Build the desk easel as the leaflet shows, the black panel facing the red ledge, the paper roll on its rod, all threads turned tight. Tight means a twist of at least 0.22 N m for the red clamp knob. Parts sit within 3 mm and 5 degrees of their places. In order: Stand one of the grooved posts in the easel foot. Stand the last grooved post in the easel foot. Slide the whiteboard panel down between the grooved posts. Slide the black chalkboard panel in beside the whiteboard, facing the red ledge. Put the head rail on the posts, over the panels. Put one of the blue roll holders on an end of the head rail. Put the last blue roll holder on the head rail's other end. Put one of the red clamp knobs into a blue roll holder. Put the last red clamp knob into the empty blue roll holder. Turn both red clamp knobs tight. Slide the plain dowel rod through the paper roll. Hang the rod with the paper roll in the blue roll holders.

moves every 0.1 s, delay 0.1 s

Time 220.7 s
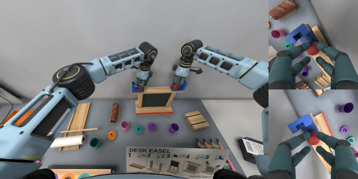C548 R570601353505600500457502410012t519486631i519514631m481514631r481486631e603546285 L512602351495600508550496587012t519514631i519486631m481486631r481514631e453551301 E500548

R499499499498455499500 L498500499504419493500
R499499499498455499500 L499500499504419493500
R499499498498455500500 L499499498504419494500
R499500498498456500500 L499499498504419494500
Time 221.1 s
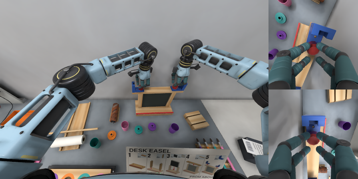C548 R570601353505600500512499401012t519486631i519514631m481514631r481486631e603547285 L512602351495600508453491588012t519514631i519486631m481486631r481514631e453551301 E500548

R499500498498456500500 L499499498504419494500
R499499499498456500500 L499500499505419494500
R499499499498458500500 L498500499505423494500
R498499499498469500500 L498500499503444495500
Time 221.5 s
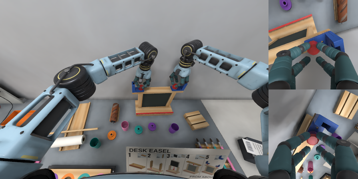C548 R570601353505600500557497418012t519486631i519514631m481514631r481486631e603547285 L512602351494600507402493518012t519514631i519486631m481486631r481514631e453552301 E500548

R499499499499482500500 L498499498502468497500
hold
hold
hold
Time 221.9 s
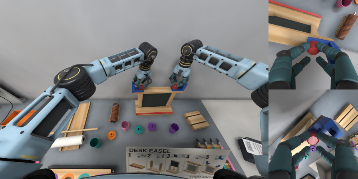C548 R570601353505600499577496436012t519486631i519514631m481514631r481486631e603547286 L512602351495600508405497470012t519514631i519486631m481486631r481514631e453552301 E500548

hold
R499505498t500505500i500496500m500495500r500504500 L499506499t500494500i500505500m500505500r500495500
R499511498500502500500 L498511500500503500500
R499511499501513500500t500505500i500496500m500495500r500504500 L498511500499523502500t500494500i500505500m500505500r500495500
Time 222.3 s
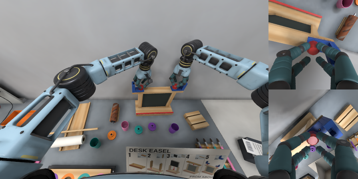C548 R570602353505600499577496437010t519487631i519514631m481513631r481486631e603547286 L512602351495600508405497469010t519513631i519487631m481487631r481513631e453552301 E500548

R499507499501525500500t500505500i500496500m500495500r500505500 L498507499498545503500t500494500i500505500m500505500r500495500
R499502499502535500500t499500500i500496500m500495500 L499504499497562505500i500506500m500503500r500499500
R500502499502539500500i500496501m500495500r500504501e498499502 L499504500496571506500t500498499i500503499m500502499r500498499
R500502500502541500500t500500499i500501500r500505500 L499504500496574506500t499494497i500510496m500509496r500491496
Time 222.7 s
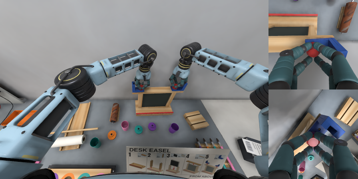C548 R570604354505600500567497426002t519491632i519510631m481509631r481491631e603549286 L512604352495600508400495497001t519507632i519490632m481491632r481510632e453553302 E500548

R500502500502542500500t500507497i500493497m500492496r500507497 L499504500496576506500t499489494i500516491m500515492r500483492
R500503500502542499500t500512495i500486493m500485492r500514493 L499503500496576506500t499487493i500520489m500519490r500479489
R500502500502542499500t500515493i500480489m500480488r500519489 L498503500496576507500t499487493
R500502499502542499500 L498503500496576507500
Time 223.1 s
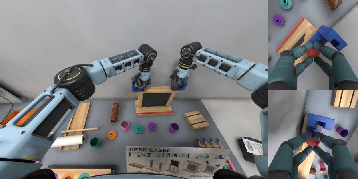C548 R570603354505600500522499403002t519491631i519509631m481507632r481492632e603548286 L512603352495600508437491577000t520506631i519492631m481493630r481510632e453552302 E500548

R500502499502542500500 L498503500496576507500
R500502499502542500500t498513494i500481490 L498503500496576507500
R500502500502542500500 L498503500496576507500
R500502500502542500500e498498502 L498503500496576507500
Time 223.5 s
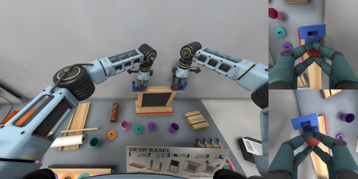C548 R570603354505600500483501402000t520493631i519509631m481506631r481491631e603548286 L512604352496600508504492600000t521505631i519492631m481494629r481510631e453551302 E500548

R499502500502542500500 L499503500496576507500
R499502500502542500500 L499503500496576507500
R499502500502542500500 L499503500497576507500
R500502500502542500500 L499503500497576507500
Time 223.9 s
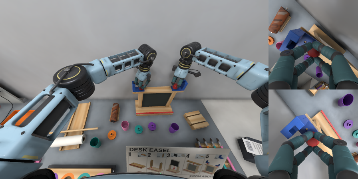C548 R570604354505600500436503423000t520492631i519508631m481506631r481491631e603547286 L512604352496600507583500556000t521504630i519492631m481495629r481509631e453551302 E500548

R500502499502542500500 L499503500497576507500
R500502499502542500500 L499503500497576507500
R500502499503542500500 L499503500497576506500
R499502500503542500500 L499503499496576506500
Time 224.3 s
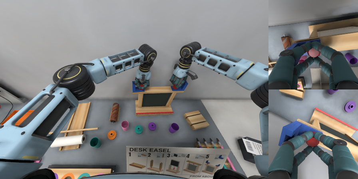C548 R570604354506600499409505459000t520492631i519508631m481506631r481491631e603547287 L512604352495600508597507477000t522504630i519491631m481494629r481509630e453550302 E500548

R499502500503542500500 L499503499496576506500
R499502500503542500500 L499503499496576506500
R500502500503542500500e499498501 L499503499496576507500
R500502500503542500500 L499503499496576507500
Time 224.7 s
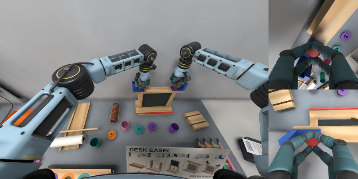C548 R570604354505600499400505504000t521493631i519508631m481506631r481491631e603547287 L512604352495600508548510413000t522503629i519491631m481494630r481508630e453550302 E500548

R500502499503542500500 L499503498495576507500
R500502499503542499500 L499503499495576507500
R500502499503539499500 L498503499496572507500
R500502500503529499500 L498503499497553506500
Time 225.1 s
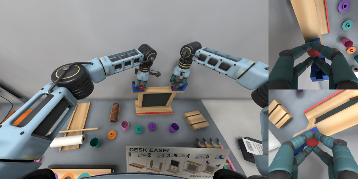C548 R570603353505600499412505548000t521493630i519509631m481506631r481491631e603547286 L512604352496600508467506406000t522503629i519491631m481495630r481508631e453550302 E500548

L498503499498531504500
hold
L499504499500505502500
hold
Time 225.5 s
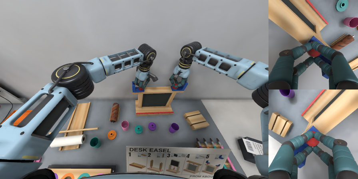C548 R570603354505600499427504568000t521493630i519509631m481506631r481491631e603547286 L512604352496600507429502430000t522503629i519491631m481495630r481508631e453550302 E500548

hold
R499497499m500482490r500519490 L499499499i500519491m500515492
R499492499500498499500t498508497i500487494m500488494r500514493 L499494498501496501500t497496498i500514494m500509495r500487494
R499490499500487499500t498499499i500497498m500499498r500503497 L499492498502476499500t498504501i500503498m500499499r500497498
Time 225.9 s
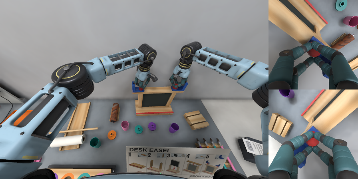C548 R570603353505600499427504568000t521493630i519509631m481506631r481491631e603547286 L512604352496600507428502431000t522503629i519491631m481495630r481508631e453549302 E500548

R499489499500473499500t498493500i500505500m500507500r500496499 L499491498503452497500t498510502i500496500m500492501r500505500
R498491497499463499500t498492501i500506501m500509501r500494500 L499492496504433495500t497511502i500494501m500490502r500506500
R498494497498458499500i500506501m500509501 L499495496504424495500t498509501
R499499498498456500500i500503501m500504501r500497501 L499499497504420494500t498504501m500496501
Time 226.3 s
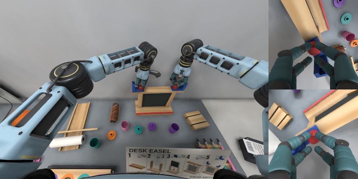C548 R570601353505600500411505545009t519487631i519512631m481512631r481488631e603546285 L512601351495600508471506404008t520513631i519488631m481489631r481513631e452548301 E500548

R499501500498456500500i500501500m500501500 L499500500504419494500t499500500r500501500
R499501500498456500500t500501500 L498501500505419494500
R499499499498456500500 L498500499505419494500
R499499498498456499500e498497501 L498499498505419494500
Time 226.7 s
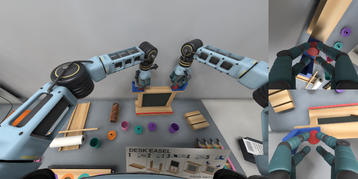C548 R570601353505600500400505504012t519486631i519514631m481514631r481486631e603546285 L512601351495600507547509412012t518514631i519486631m481486631r481515631e453548301 E500548

R499499498498455499500 L498499498505419493500
R499499499498455500500 L499499498504419493500
R499499499498455500500 L499500499504419493500
R499500499498456500500 L499500499504419494500
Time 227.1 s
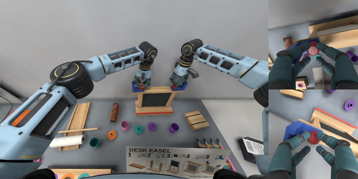C548 R570601353505600500410505456011t519486631i519514631m481514631r481486631e603545285 L512601351495600508598507482012t518514631i519486631m481486631r481514631e453548301 E500548

R499500498498456500500t500499500 L499500498504419494500
R499499498498456499500 L499499498505419494500
R499499498498456499500 L498499498505419494500
R499499499498455499500 L498499499504419494500
